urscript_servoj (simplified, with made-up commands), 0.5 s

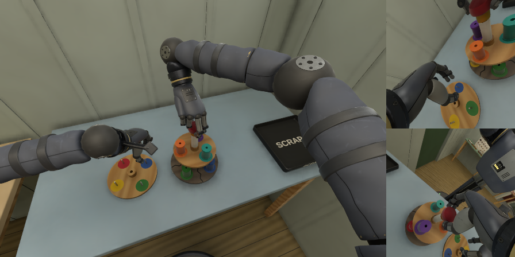R joints 96 -2 -101 56 122 -115 -145, 496 -7 231, 0 0 -100, -91 -43 0, 38, tips 15 20 124, 24 72 125, 6 73 125, -10 43 56, -22 41 51. L joints 63 56 -78 132 38 -76 67, 455 165 141, 0 0 -100, -98 17 0, 38, tips 15 -20 124, 24 -73 125, 6 -73 125, -10 -40 66, -22 -39 60. Torso joints 720. Base. Head 0 48. Camera 129 0 629, 67 0 -74, 0 -100 0
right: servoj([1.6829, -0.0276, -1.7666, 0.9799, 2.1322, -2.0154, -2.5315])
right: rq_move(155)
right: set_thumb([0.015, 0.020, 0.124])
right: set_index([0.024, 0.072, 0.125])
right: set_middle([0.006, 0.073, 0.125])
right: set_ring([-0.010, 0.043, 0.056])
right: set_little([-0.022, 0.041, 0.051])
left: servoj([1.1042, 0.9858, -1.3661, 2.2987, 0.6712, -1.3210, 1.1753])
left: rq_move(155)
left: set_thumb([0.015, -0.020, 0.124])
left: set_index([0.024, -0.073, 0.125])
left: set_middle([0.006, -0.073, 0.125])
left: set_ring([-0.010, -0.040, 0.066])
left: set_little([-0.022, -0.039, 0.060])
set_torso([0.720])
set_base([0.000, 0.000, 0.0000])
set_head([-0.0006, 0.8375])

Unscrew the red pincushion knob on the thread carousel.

right: servoj([1.6813, -0.0198, -1.7602, 0.9805, 2.1429, -2.0083, -2.4969])
right: rq_move(146)
right: set_thumb([0.015, 0.017, 0.124])
right: set_index([0.024, 0.074, 0.125])
right: set_middle([0.006, 0.075, 0.126])
right: set_ring([-0.011, 0.042, 0.056])
left: rq_move(156)
left: set_little([-0.021, -0.039, 0.060])
